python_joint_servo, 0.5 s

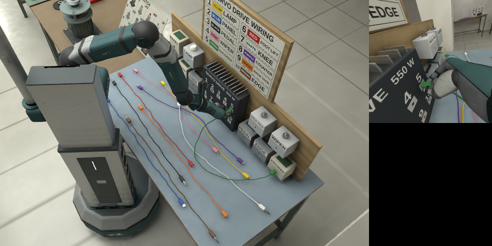R joints 98 57 105 -41 70, 5 -647 957, 48 -65 -59, -83 -55 -7, 2, tips 13 35 124, 16 60 125, 6 45 62. Torso joints 766. Base. Camera -945 -398 2158, 59 -3 -80, -4 -100 0
arm.servo_j([1.710, 0.998, 1.837, -0.721, 1.214])
arm.gripper.move(0.002)
arm.move_thumb(0.013, 0.035, 0.124)
arm.move_index(0.016, 0.060, 0.125)
arm.move_middle(0.006, 0.045, 0.062)
torso.move(0.766)
base.move(0.000, 0.000, 0.000)

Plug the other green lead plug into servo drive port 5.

arm.servo_j([1.695, 1.016, 1.797, -0.706, 1.218])
arm.gripper.move(0.000)
arm.move_thumb(0.019, 0.063, 0.112)
arm.move_index(0.021, 0.031, 0.112)
